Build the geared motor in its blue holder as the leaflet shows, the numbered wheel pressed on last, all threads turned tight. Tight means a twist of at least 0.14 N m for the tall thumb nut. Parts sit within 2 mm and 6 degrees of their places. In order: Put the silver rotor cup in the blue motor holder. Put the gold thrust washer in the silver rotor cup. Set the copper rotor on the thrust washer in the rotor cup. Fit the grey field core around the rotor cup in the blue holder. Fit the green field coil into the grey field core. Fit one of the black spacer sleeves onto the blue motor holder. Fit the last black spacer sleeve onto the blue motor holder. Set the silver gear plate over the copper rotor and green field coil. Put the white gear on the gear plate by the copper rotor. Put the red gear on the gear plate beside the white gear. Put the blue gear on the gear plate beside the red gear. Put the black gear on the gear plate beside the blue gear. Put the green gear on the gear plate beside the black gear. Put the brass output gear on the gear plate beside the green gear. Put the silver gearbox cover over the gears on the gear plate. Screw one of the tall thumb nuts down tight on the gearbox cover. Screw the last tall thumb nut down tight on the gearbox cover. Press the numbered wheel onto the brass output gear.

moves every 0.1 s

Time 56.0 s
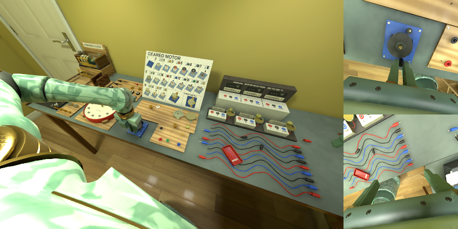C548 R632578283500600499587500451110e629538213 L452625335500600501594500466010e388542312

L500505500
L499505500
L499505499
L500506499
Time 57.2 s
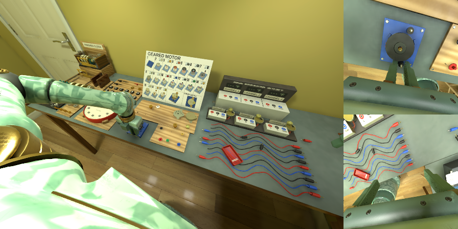C548 R632578283500600499587500451110e629538213 L452629335500600501594501466016e389543313

L500496500
L500490500
L504483502500503500500
L511477506500509500500
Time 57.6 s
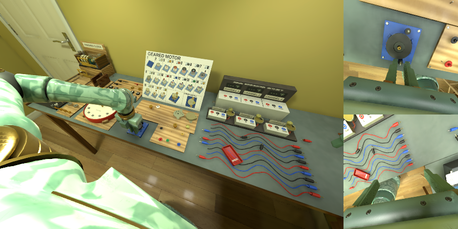C548 R632578283500600499587500451110e629538213 L453624335500600501593500464016e389542313

L523479514500518500500e518493518
L537489522500527500500e533492531
L546496527500534500540
L549499528500536500540
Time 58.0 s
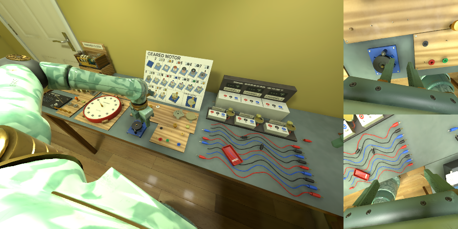C548 R632578283500600499587499451110e629538213 L468620344500600501571501430046e400540323

L549499528500537500540
L549500528500537500540
L549500528500537500528
L549500528500536500500
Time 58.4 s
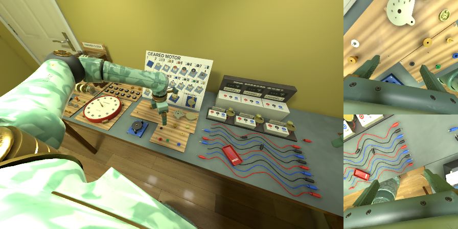C548 R632578283500600499587499451110e629538213 L489620356499600500526500403099e421541334

L549500528501536499500
L549500528501536499500
L544501525501533499500
L535504520501527500500
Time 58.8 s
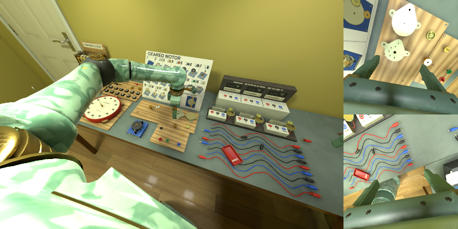C548 R632578283500600499587499451110e629538213 L508620367500600500478500403099e442545338

L522508514501517500500
L509513506501508500500
L501512502
hold
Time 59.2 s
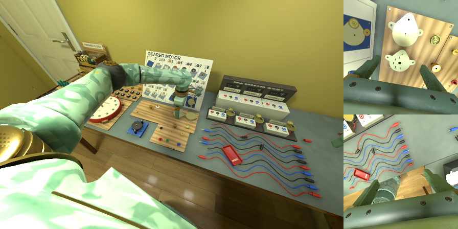C548 R632578283500600499587500451110e629538213 L512625369500600501467500406099e450549338

hold
hold
L500504500
L501508500500499499500
L502514499
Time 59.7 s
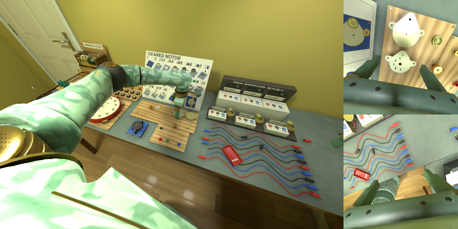C548 R632578283500600499587500451110e629538213 L512626370500600501467501405099e450550338

L502516499
L501513500
L500508500e504501499
L500504500
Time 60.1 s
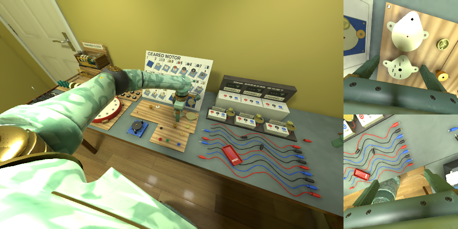C548 R632578283500600499587500451110e629538213 L513632370500600501468501405099e452553337

hold
hold
hold
L499500499500500500460
L499500499500500500460
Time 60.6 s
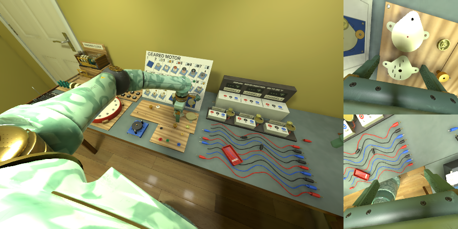C548 R632578283500600499587500451110e629538213 L513633370500600500467501405088e452553337

L500500500500500500460
L500500500500500500490
L500500500500500500490
L500500500500500500490
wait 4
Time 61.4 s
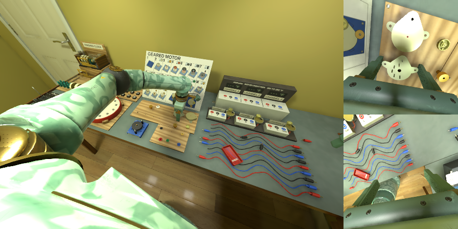C548 R632578283500600499587500451110e629538213 L513633370500600500468500405084e453553337

L499494500
L498487499
L491476496
L481470491
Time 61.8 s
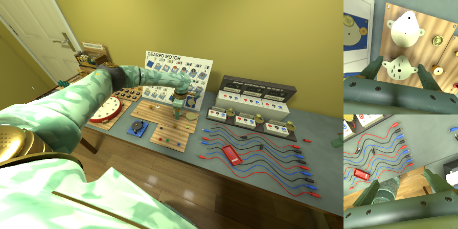C548 R632578283500600499587500451110e629538213 L510626369500600501468501405084e449550338

L466473485
L455483480
L448492477
L447497476
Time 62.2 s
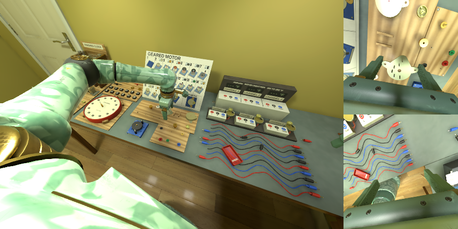C548 R632578283500600499587500451110e629538213 L493620361501600501468501405084e430545336

L447500476
L447500476
L447500476499501501500
L448500476
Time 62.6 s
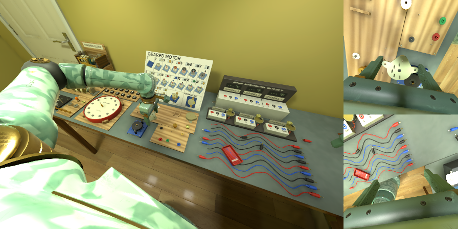C548 R632578283500600499587500451110e629538213 L471620351500600501467501406084e408543328

L452501478
L457501481500500500500
L469503486
L483505491
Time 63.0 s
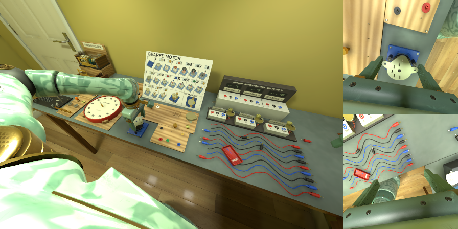C548 R632578283500600499587500451110e630538213 L456621345501600501467501406084e393543317

L493504496
hold
L499500500
hold
hold
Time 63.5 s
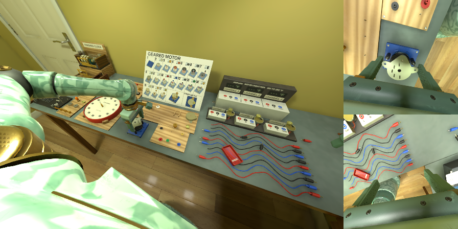C548 R632578283500600499587500451110e629538213 L455622344500600501467501406084e392543316

hold
L501500499
L503500499
L503501499500499500500
L501503499
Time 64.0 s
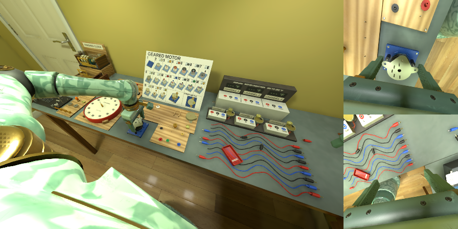C548 R632578283500600499587500451110e629538213 L456622344500600501468501405084e392543317

L500505499
L500506500
L500506500
L500505499
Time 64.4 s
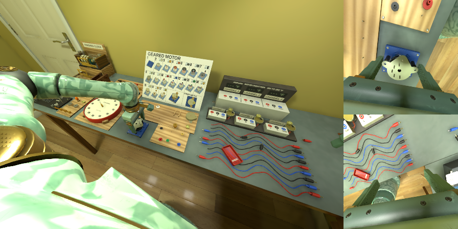C548 R632578283500600499587500451110e629538213 L456624344500600501468501405084e393544317

L500505499
L500505500
L500505500
L499505499
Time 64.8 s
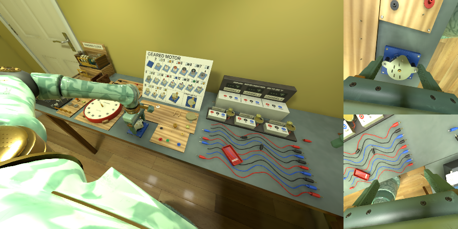C548 R632578283500600499587500451110e629538213 L456627344500600501467501405084e394545318

L499504499
hold
hold
hold
L500500500
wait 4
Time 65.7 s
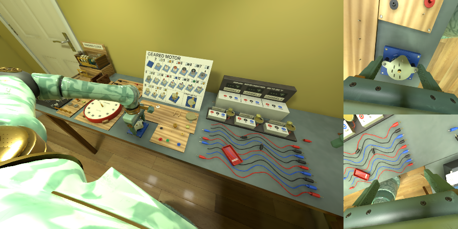C548 R632578283500600499587500451110e629538213 L456627344500600501468501405084e394545318

hold
hold
hold
L500500499500500500510
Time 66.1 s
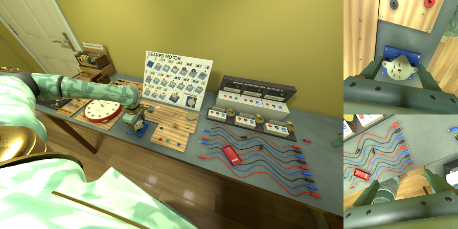C548 R632578283500600499587500451110e629538213 L456627344500600501468501405084e394545318

L500500499500500500506
hold
L500499500
L500498500
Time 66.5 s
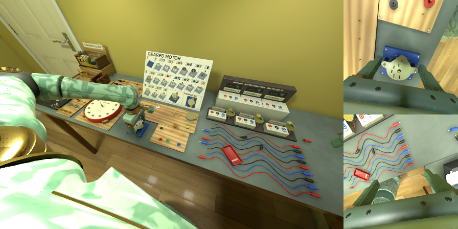C548 R632578283500600499587500451110e629538213 L456627344500600501467501405090e394545318

L500493500
L500488501500499500500
L501482504500494500500
L505480510500485500500
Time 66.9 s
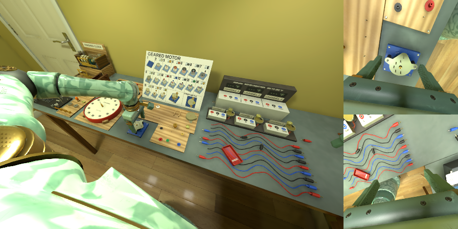C548 R632578283500600499587500451110e629538213 L456622345500600501473501404090e393544317

L511485522500470500500
L516494532499456500460
L519499538499449500460
L519500539500447500460
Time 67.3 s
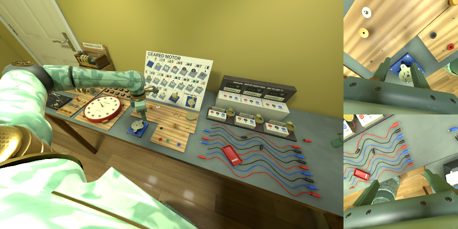C548 R632578283500600499587499451110e629538213 L463620358500600500535500406049e401543323

L519500538501447500471e529497519
L518501537501448500500
L518503538501450500500
L518506537501457500500
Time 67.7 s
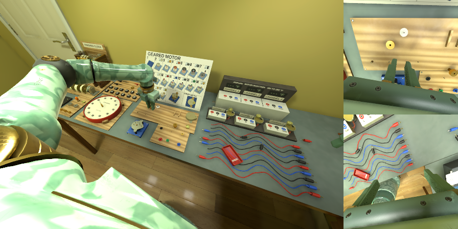C548 R632578283500600499587499451110e629538213 L470620374500600500588500453021e414543331

L518509536501475500500
L517511534501491500500
L512510525
L507506516
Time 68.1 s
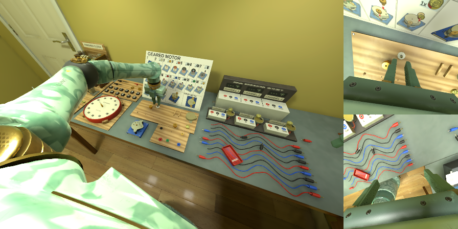C548 R632578283500600499587499451110e629538213 L476624386500600500594500467021e428547336

L502503507
hold
L500500500
hold
L500501499
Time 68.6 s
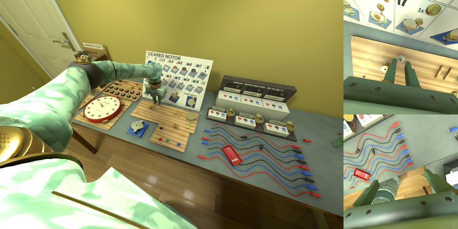C548 R632578283500600499587500451110e629538213 L477625388500600501594501467021e430548336

L499505499
L499510500
L500512500
L500511500
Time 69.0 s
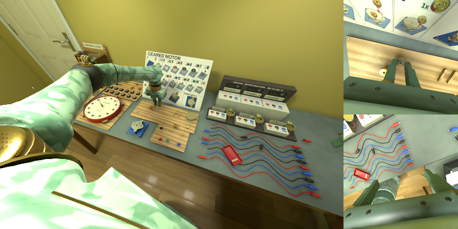C548 R632578283500600499587500451110e629538213 L477629387500600501594501466021e431549336

L500507500
L500503499
L500501499
hold
hold
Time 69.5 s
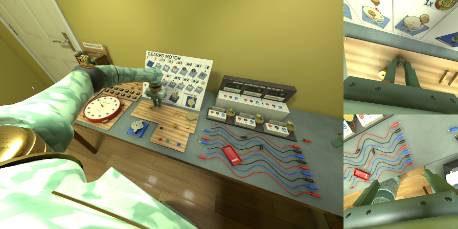C548 R632578283500600499587500451110e629538213 L477631388500600501594501466021e432551336

L500499499500500500479
hold
hold
hold
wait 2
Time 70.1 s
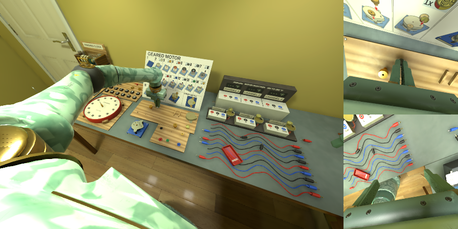C548 R632578283500600499587500451110e629538213 L477631387500600501594501466005e432550336

L500493500
L499486499
L494476492e485483499
L488470482
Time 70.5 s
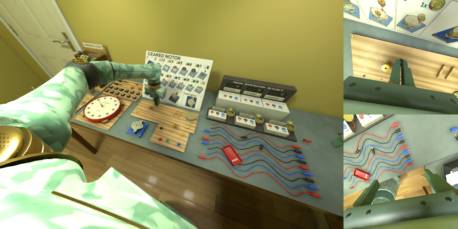C548 R632578283500600499587500451110e629538213 L476624385500600501594501466005e429547336

L480474470
L473482459
L469491454
L468496452
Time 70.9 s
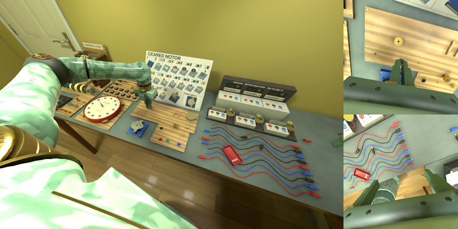C548 R632578283500600499587500451110e629538213 L465617369500600502594501466005e411541330

L468500452
L468501452
L470501455
L474501460
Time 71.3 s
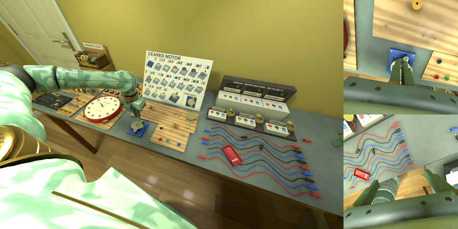C548 R632578283500600499587500451110e629538213 L453617351500600502594500466005e394541318

L482503472499500500500
L489505484
L495504493
hold
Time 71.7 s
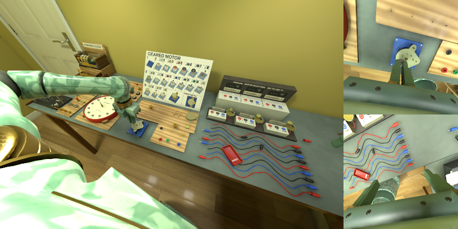C548 R632578283500600499587500451110e629538213 L449619345500600501594500466005e388541312

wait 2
L500500500
L500501500
L500502500
L500503500
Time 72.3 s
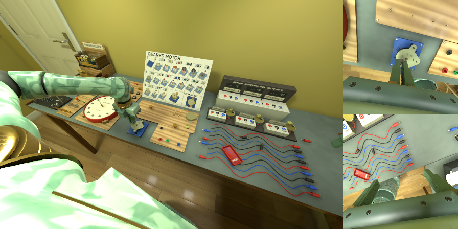C548 R632578283500600499587500451110e629538213 L449619345500600501594500466005e388542312

L500504500
L500504500
L499504500
L499504499
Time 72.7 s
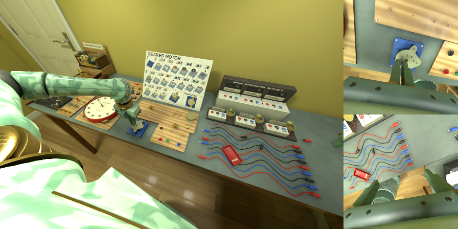C548 R632578283500600499587500451110e629538213 L449621345500600501594500466005e388542312

L500504499
L500504499
L500503500
L500502500
